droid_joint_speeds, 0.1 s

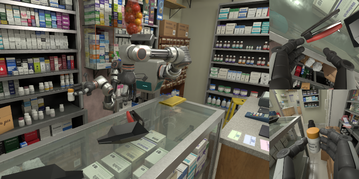R joints 30 -9 -30 107 -36 -65 121, 704 -107 1162, 99 -6 -12, -6 -100 0, 28, tips 0 -24 144, 23 22 146, 0 22 147, -23 21 146. L joints 119 30 -120 58 -62 92 39, 664 265 1187, 0 0 -100, 96 28 1, 48, tips 0 33 145, 23 -33 147, 0 -32 147, -23 -33 147. Torso joints 725. Base. Camera 1328 718 1465, -82 -51 -27, -54 84 3

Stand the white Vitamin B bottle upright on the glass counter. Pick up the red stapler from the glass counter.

[0.24, 0.00, -0.12, -0.28, 0.67, 0.31, -0.18, 0.90, 0.000, 0.000, 0.000, 0.000, 0.000, 0.000, 0.000, 0.000, 0.000, 0.000, 0.000, 0.000, 0.07, -0.04, -0.18, 0.01, 0.13, -0.07, 1.74, 0.46, 0.000, 0.000, 0.000, 0.000, 0.000, 0.000, 0.000, 0.000, 0.000, 0.000, 0.000, 0.000, 0.004, 0.000, 0.000, 0.00]
